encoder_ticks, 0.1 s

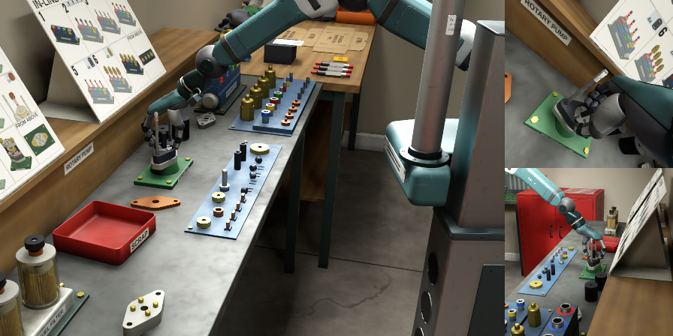R joints -70 56 72 14 -1, 290 683 885, 1 1 -100, 33 95 1, 45, tips 15 17 124, 21 77 125, 4 77 125. Torso joints 637. Base. Camera -1101 529 1472, 91 -4 -42, -3 -100 3
1249,2683,2869,2209,2037,45,15,17,124,21,77,125,4,77,125,637,0,0,2048

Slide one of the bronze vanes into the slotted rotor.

1249,2674,2870,2218,2037,45,15,17,124,21,77,125,4,77,125,637,0,0,2048
